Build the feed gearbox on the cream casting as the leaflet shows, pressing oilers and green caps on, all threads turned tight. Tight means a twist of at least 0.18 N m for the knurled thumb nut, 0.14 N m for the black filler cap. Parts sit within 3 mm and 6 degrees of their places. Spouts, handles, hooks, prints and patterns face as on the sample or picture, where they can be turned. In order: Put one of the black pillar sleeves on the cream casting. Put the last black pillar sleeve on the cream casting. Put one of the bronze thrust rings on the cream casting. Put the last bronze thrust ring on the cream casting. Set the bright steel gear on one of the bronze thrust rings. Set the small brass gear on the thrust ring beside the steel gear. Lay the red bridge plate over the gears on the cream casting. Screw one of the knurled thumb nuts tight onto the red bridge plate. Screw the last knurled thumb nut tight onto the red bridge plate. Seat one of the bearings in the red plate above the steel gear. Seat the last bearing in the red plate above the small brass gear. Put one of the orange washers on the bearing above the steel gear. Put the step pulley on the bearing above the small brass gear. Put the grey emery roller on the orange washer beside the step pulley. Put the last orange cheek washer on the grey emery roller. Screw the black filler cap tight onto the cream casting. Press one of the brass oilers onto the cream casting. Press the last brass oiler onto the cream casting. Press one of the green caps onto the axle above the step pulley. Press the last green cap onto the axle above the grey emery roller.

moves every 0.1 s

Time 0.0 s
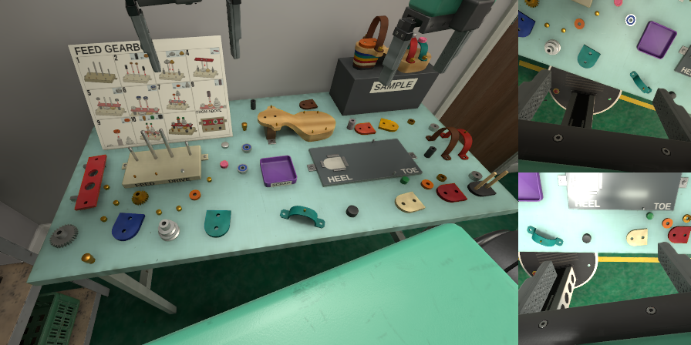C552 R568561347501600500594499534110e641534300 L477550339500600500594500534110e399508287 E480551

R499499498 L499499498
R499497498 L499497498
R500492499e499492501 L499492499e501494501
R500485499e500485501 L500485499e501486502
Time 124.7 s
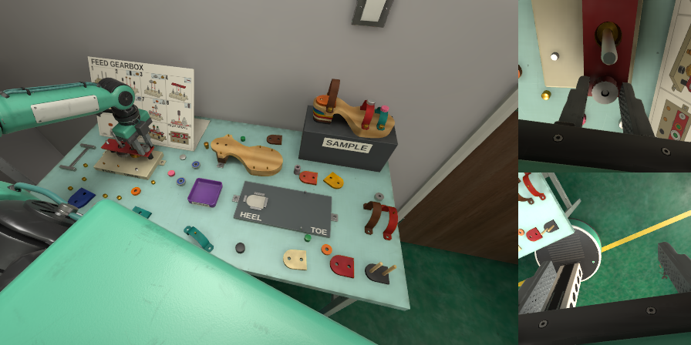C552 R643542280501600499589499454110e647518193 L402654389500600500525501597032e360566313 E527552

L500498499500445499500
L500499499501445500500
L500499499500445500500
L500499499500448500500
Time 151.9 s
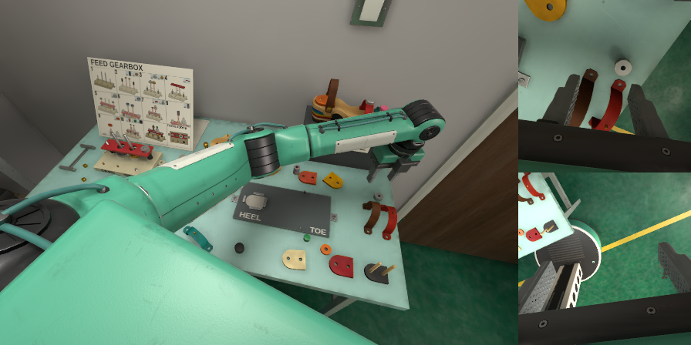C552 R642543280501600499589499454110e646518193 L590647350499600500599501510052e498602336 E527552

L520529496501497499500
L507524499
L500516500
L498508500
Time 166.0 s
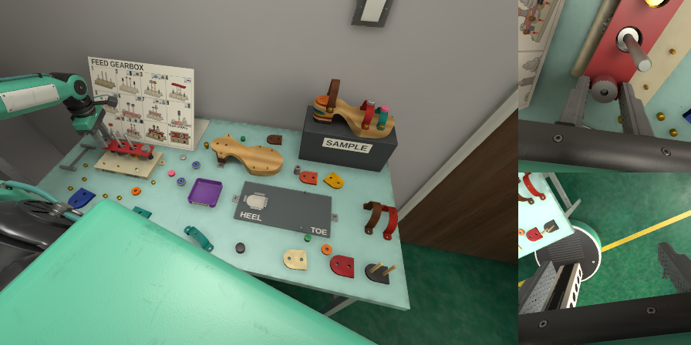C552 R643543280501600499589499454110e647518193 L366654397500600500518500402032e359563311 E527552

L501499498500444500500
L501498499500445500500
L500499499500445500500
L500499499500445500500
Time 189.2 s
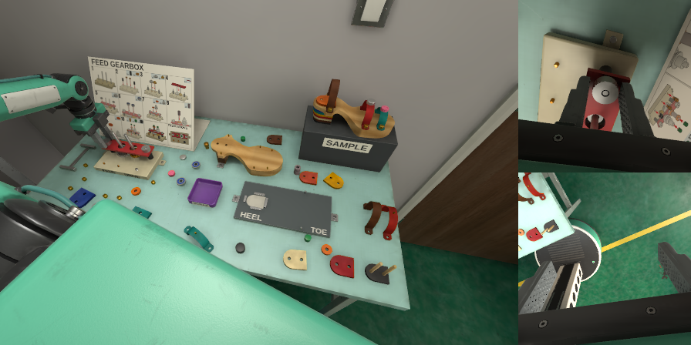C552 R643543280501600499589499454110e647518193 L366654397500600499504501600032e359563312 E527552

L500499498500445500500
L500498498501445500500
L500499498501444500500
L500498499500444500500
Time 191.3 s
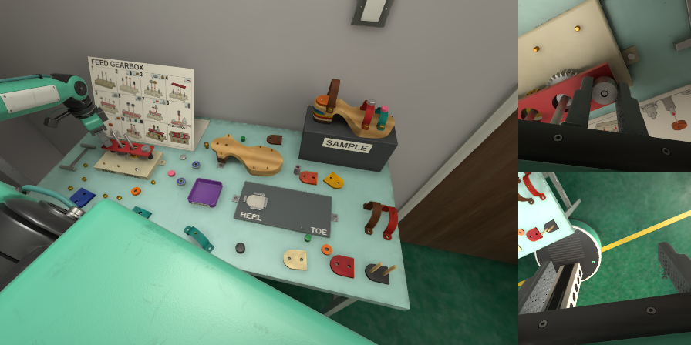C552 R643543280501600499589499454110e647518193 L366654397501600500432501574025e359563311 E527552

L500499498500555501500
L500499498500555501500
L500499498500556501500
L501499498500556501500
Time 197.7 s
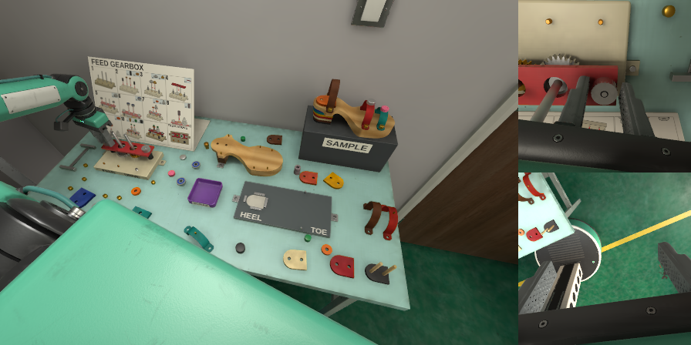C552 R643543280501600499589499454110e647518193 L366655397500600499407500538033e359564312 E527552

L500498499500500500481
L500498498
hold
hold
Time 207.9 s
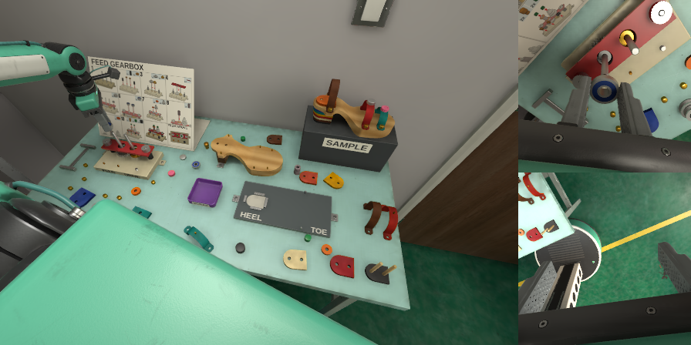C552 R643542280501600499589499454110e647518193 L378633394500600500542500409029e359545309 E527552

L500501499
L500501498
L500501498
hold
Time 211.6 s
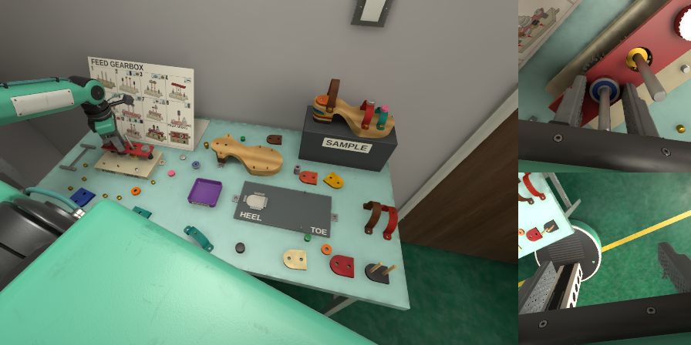C552 R643542280501600499589499454110e647518193 L379655395500600500542500409039e359563312 E527552

hold
L500499498
L503487498
L510474497501500500517
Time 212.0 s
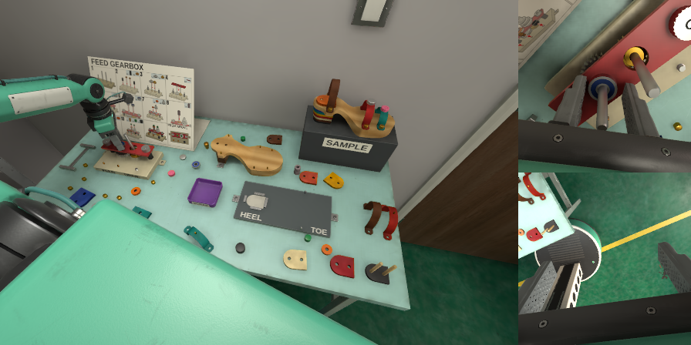C552 R643542280501600499589499454110e647518193 L380652394500600499542499409039e359561311 E527552

L526471494
L543479490
L551488489
L553493489
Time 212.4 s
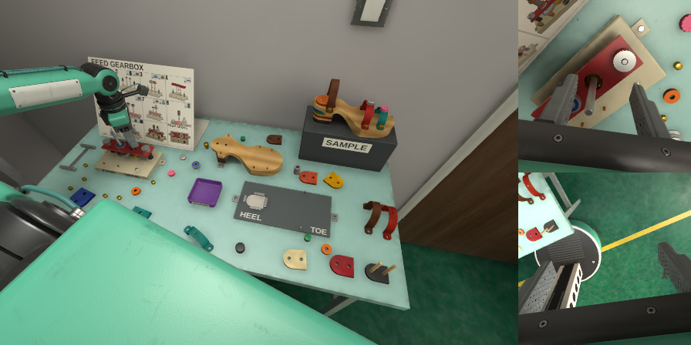C552 R643542280501600499589499454110e647518193 L398644391500600500542500409056e359558311 E527552

L553497489
L554498489
L554499489
L553500489
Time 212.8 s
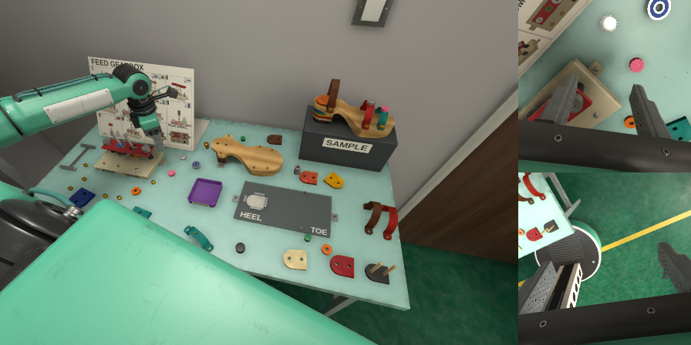C552 R643542280501600499589499454110e647518193 L421644387500600500542501409056e362575314 E527552

L553505489
L551512490
L541522491
L529529494
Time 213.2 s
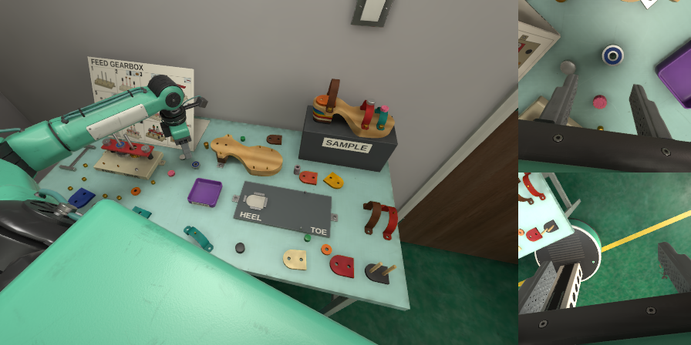C552 R643543280501600499589499454110e646518193 L440651383500600500542500409056e371593320 E527552

L514527496
L505521497
L500511499
L499504499
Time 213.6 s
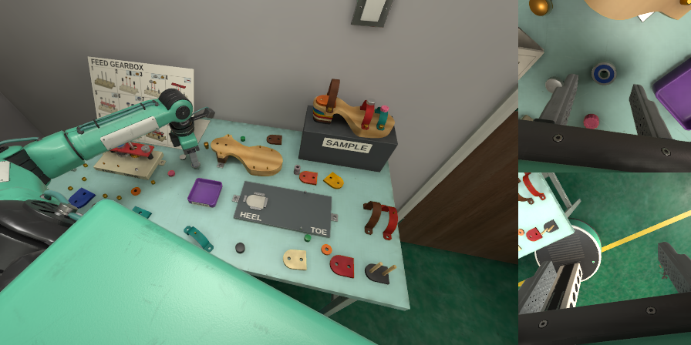C552 R643542280501600499589499454110e647518193 L443658383500600500542500409056e374599320 E527552

hold
hold
L500509499500500500485
L500519499
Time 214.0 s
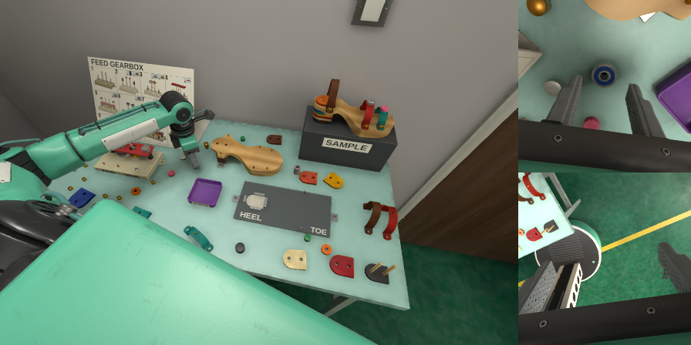C552 R643543280501600499589499454110e647518193 L443661382500600500542500409041e374600320 E527552

L500522499
L499518499
L500510499
L500503499
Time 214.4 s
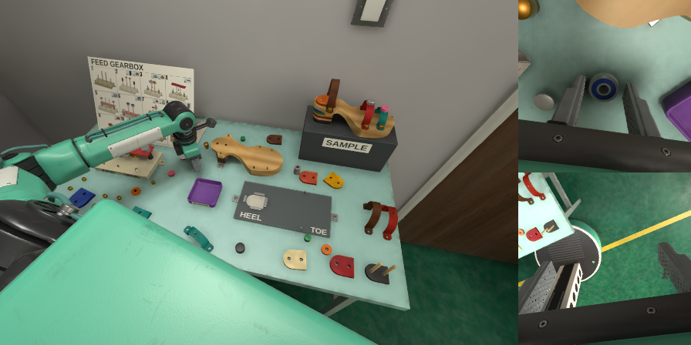C552 R643543280501600499589499454110e647518193 L443668382500600500542500409041e375603319 E527552

hold
L499499499500500500460
hold
hold
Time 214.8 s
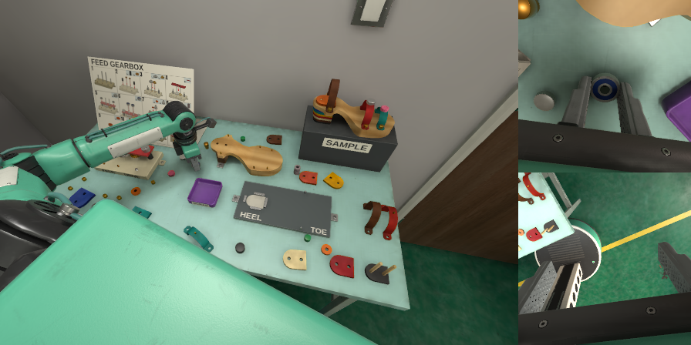C552 R643543280501600499589499454110e647518193 L443668382500600500542500409029e375603319 E527552

hold
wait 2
L495488500
L488476501500501500500
L477470503500502500500
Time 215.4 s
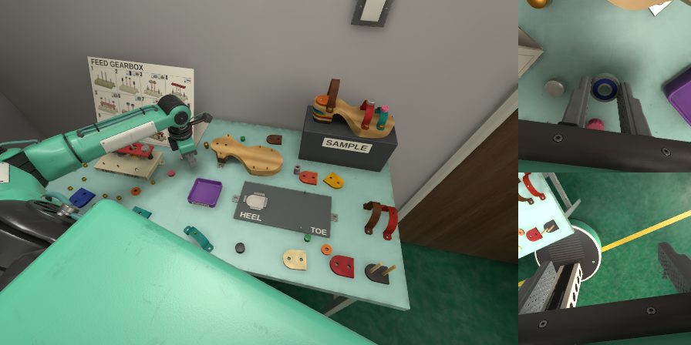C552 R643543280501600499589499454110e647518193 L439661383500600500541500409029e373600319 E527552

L467469504500503500500
L461468506500504499500
L459470506500504500500
L459471506500504500500
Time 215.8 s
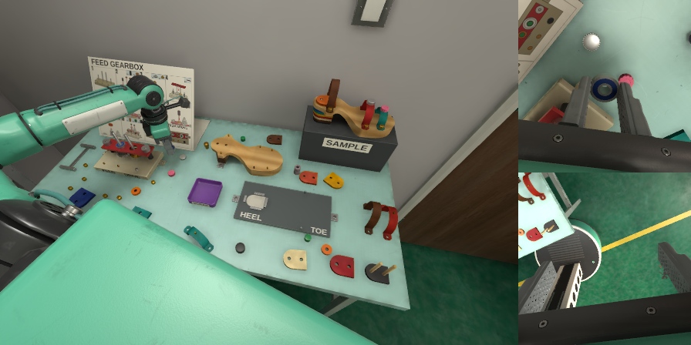C552 R643542280501600499589499454110e647518193 L423649386500600500536500407029e364583315 E527552

L459472506500504500500
L459471506500504500500
L459471506500503500500
L458472506500503500500
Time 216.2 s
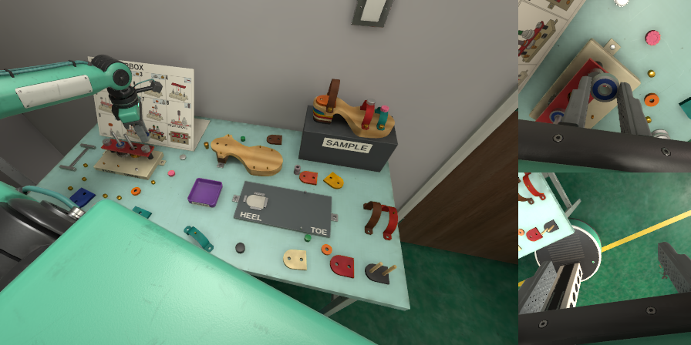C552 R643542280501600499589499454110e647518193 L405637389501600500531500405029e359561312 E527552

L458474506500504501500
L461479505500504501500
L466486504500503500500
L480499502
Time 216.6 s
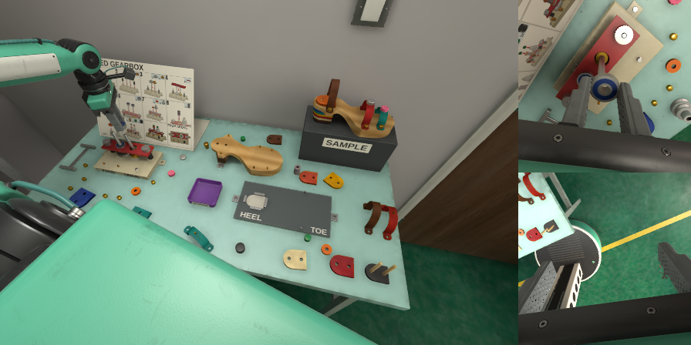C552 R643543280501600499589499454110e647518193 L390630392501600500526500404029e359545309 E527552

L492509500
L498509499
hold
hold
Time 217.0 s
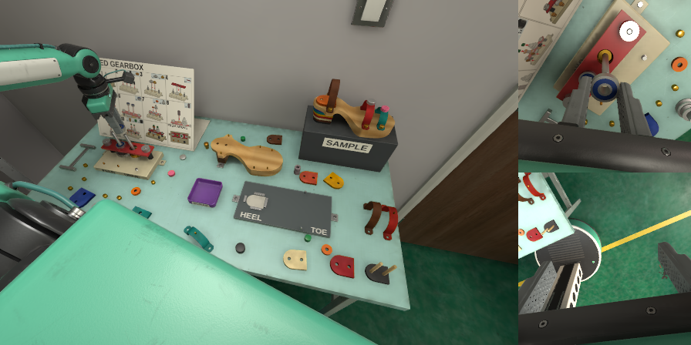C552 R643542280501600499589499454110e647518193 L389633392500600500526500404029e359547309 E527552

hold
hold
hold
L501499498
hold
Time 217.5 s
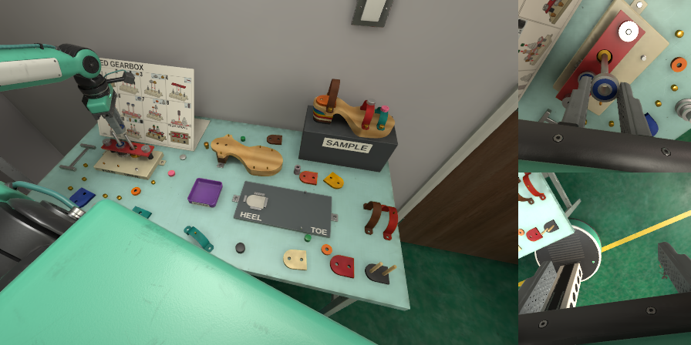C552 R643542280501600499589499454110e647518193 L389633392500600500526500404029e359547309 E527552

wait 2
L500499499
L500501499
L500502498
L500502498
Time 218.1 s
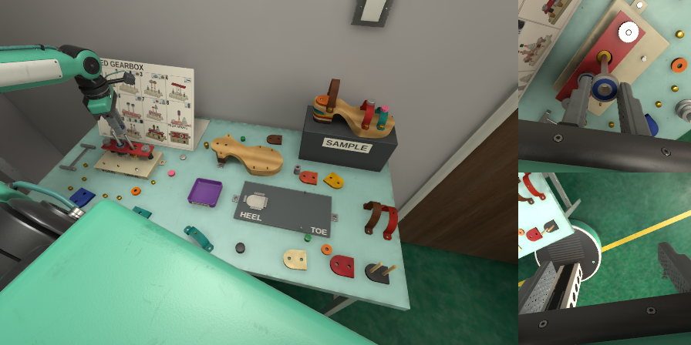C552 R643542280501600499589499454110e647518193 L389634392500600500526500404029e359547309 E527552

hold
hold
hold
L501503499
L501508499
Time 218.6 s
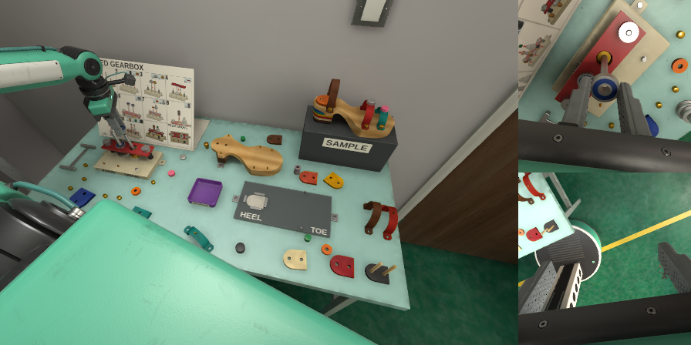C552 R643542280501600499589499454110e647518193 L389635392500600500526500404029e359548309 E527552

L500509499
L499508499
L500513499
L500520499
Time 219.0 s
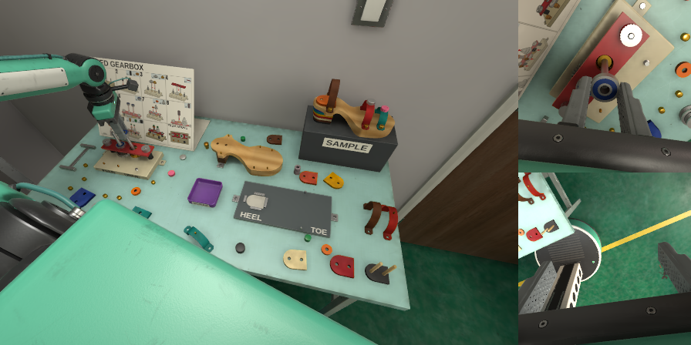C552 R643543280501600499589499454110e647518193 L389640392500600500526500404029e359551310 E527552

L500527499
L500530498
L500526498
L500519499
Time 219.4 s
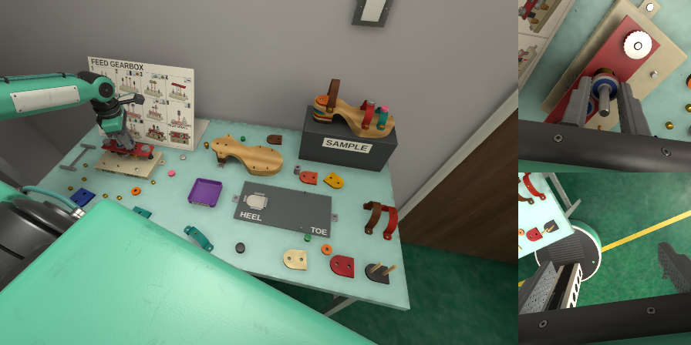C552 R643543280501600499589499454110e647518193 L389651392500600500526500404029e359560311 E527552

L500514498
L500513498
L500514498
L500516498
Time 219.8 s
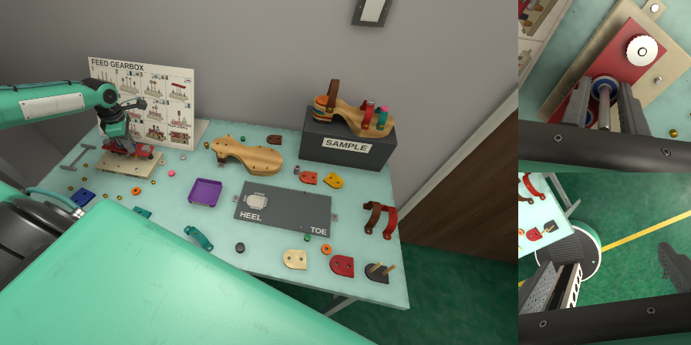C552 R643543280501600499589499454110e647518194 L389655392500600500526500404029e359564312 E527552

L500520498
L500525498
hold
L500526498
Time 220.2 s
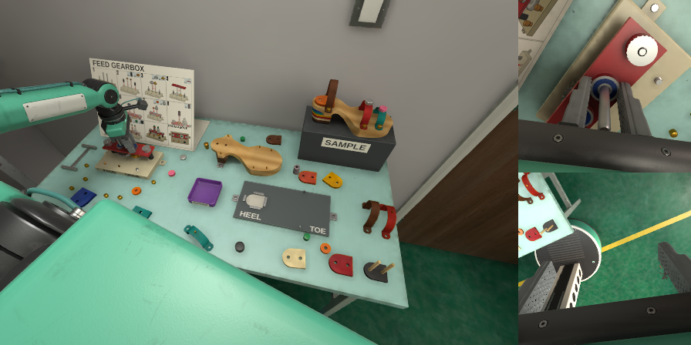C552 R643543280500600499589499454110e646518195 L388655394500600500526500404029e358567314 E527552

hold
hold
L500519498
L500512498
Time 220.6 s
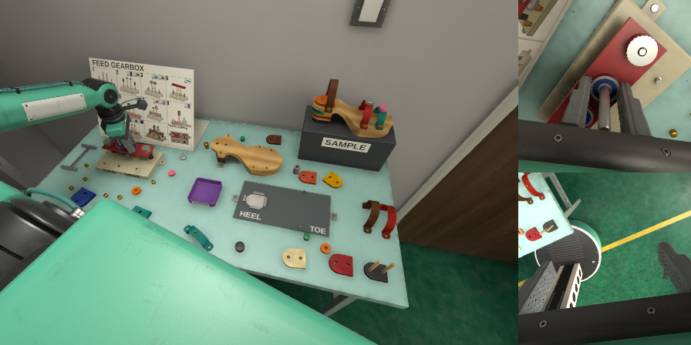C552 R642543281501600499589499454110e646518195 L389655394500600500526500404029e359566313 E527552

L500507498
L500502498
L500501498
hold
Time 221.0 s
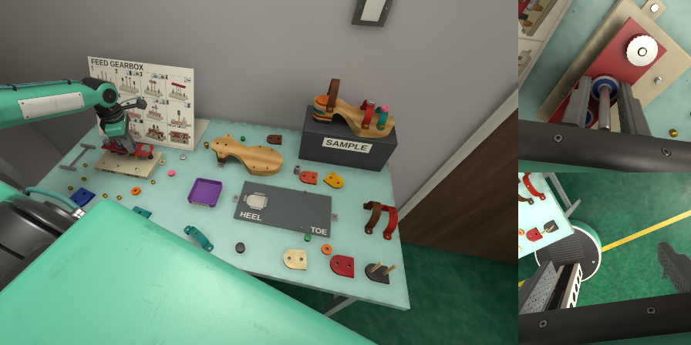C552 R643542280501600499589499454110e647518193 L389655392500600500526500404029e359563312 E527552

hold
hold
L500501499500501500511
hold
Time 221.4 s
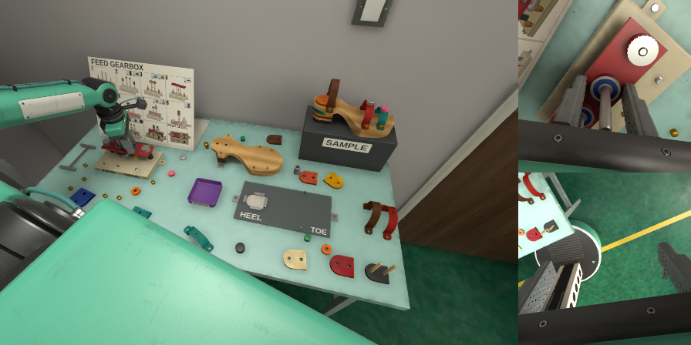C552 R643542280501600499589499454110e647518193 L389655392500600500526500403039e359563312 E527552

L500501498500500500500
hold
L500498498
L500486498
L500469498
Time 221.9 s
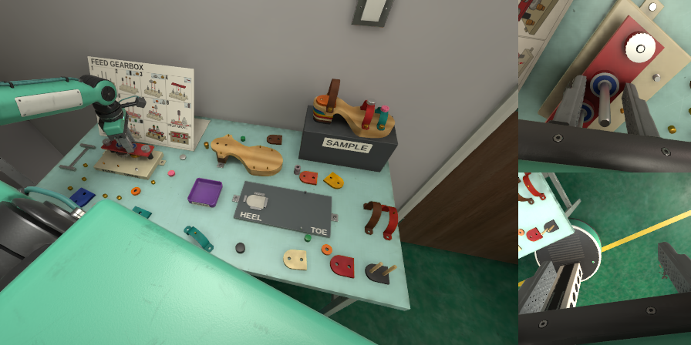C552 R643542280501600499589499454110e647518193 L389653392500600499526499403040e359562311 E527552

L501454496
L502449490500499500515
L506459476500497500500
L509478462500495500500
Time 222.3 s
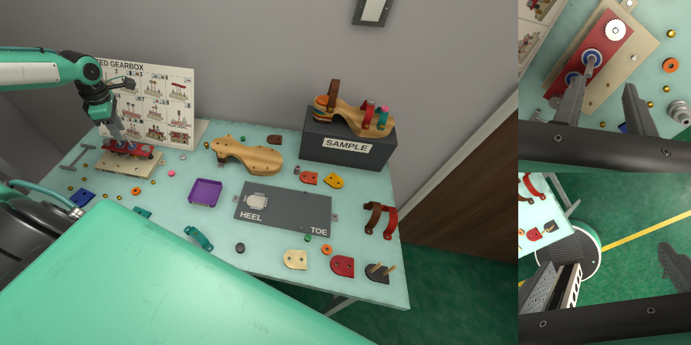C552 R643542280501600499589499454110e647518193 L391634385500600500529500404040e359541308 E527552

L510502456500494499500
L511521455500493499500
L510533456500494500500
L509536458500495500500
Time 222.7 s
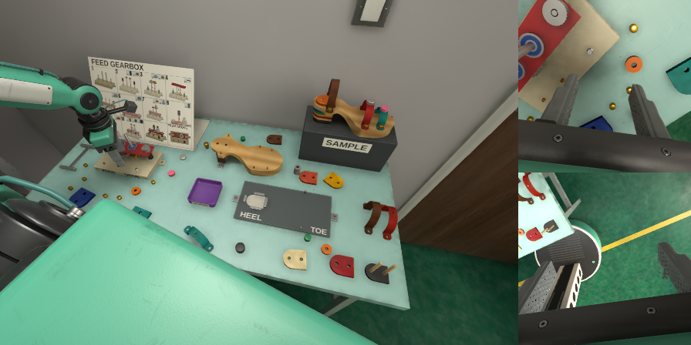C552 R643542280501600499589499454110e647518193 L395643366500600500538500407055e360529303 E527552

L509535463499495500500
L507532469499496500500
L504527481500498499500
L502521491500499499500
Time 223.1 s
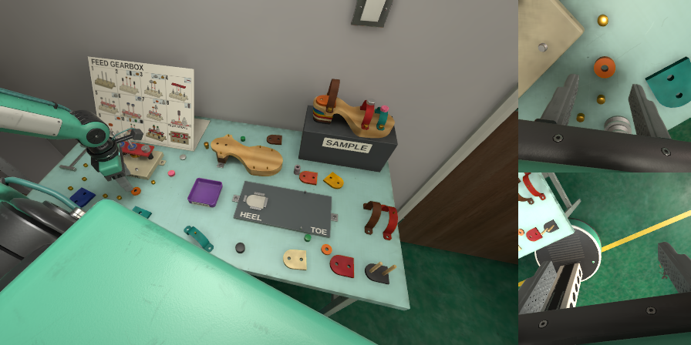C552 R643543280501600499589499454110e647518193 L398657356501600500542500409055e360531305 E527552

L500511498
hold
hold
hold
L500507499500500500485
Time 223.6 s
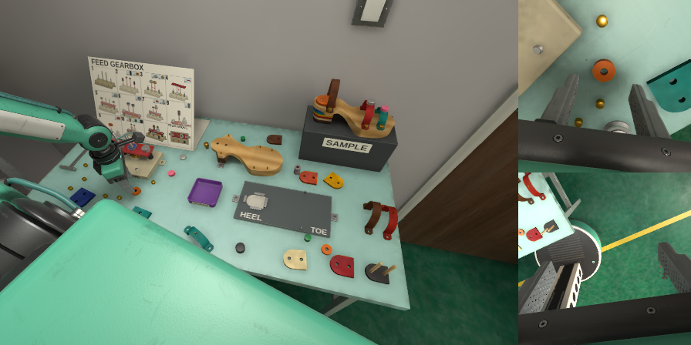C552 R643543280501600499589499454110e647518193 L398658356501600500542499409055e360533306 E527552

L500516499
L500519499
L500517500
L500515499
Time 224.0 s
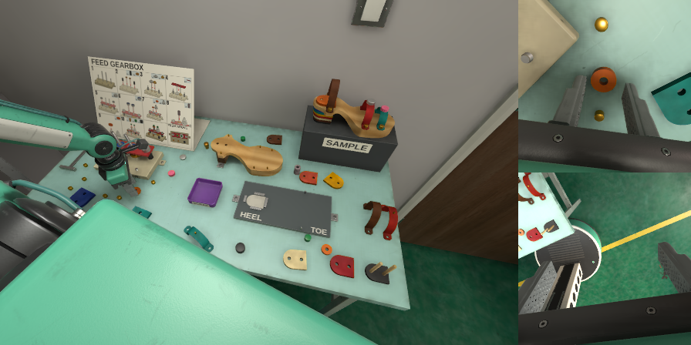C552 R643542280501600499589499454110e647518193 L398666356501600499542499409040e359540308 E527552

L500513499
L500507499
L500502499
hold
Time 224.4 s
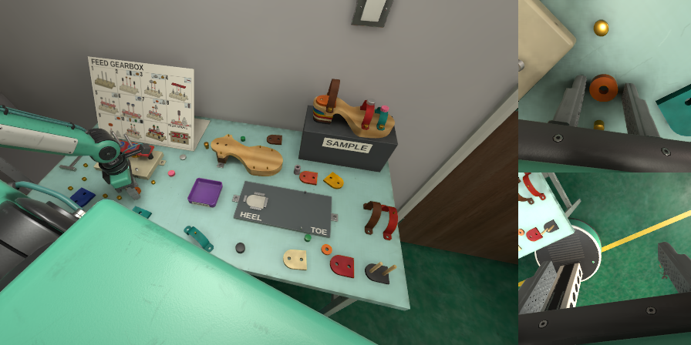C552 R643542280501600499589499454110e647518193 L398670356501600500542499409040e359544309 E527552

L500499499500500500460
hold
hold
hold
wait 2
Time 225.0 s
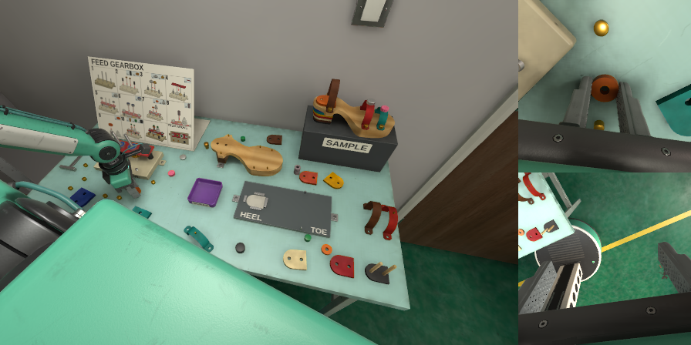C552 R643542280501600499589499454110e647518193 L398670356501600499542499409027e359544309 E527552

L498487503
L495475508
L490467518
L486465527
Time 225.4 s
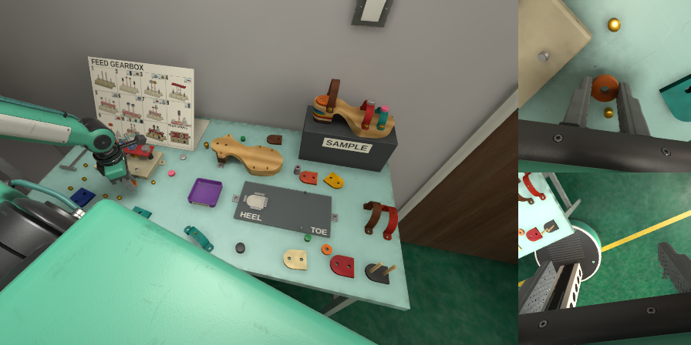C552 R643543280501600499589499454110e647518193 L396661360501600500542499409027e359538307 E527552

L483464531
L483465532
L483467533
L482467534e500503502
